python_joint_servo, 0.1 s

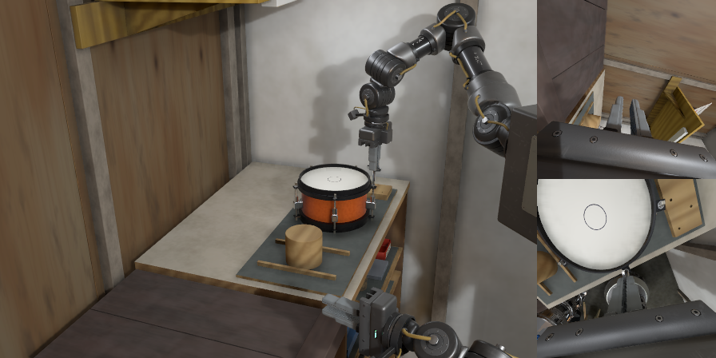R joints 32 126 -47 128 -64 18 -13, 207 -595 190, 0 0 -100, -85 -53 0, 4. L joints 45 24 -53 100 -17 -9 143, 618 -36 189, 51 -86 -2, 1 -1 100, 14. Torso joints 690. Camera 1016 765 821, -31 -87 -39, -94 35 -3
right.servo_j([0.551, 2.199, -0.812, 2.229, -1.116, 0.312, -0.233])
right.gripper.move(0.004)
left.servo_j([0.785, 0.415, -0.929, 1.741, -0.292, -0.154, 2.487])
left.gripper.move(0.014)
torso.move(0.690)

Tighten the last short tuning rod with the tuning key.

right.servo_j([0.554, 2.189, -0.826, 2.232, -1.110, 0.296, -0.230])
right.gripper.move(0.000)
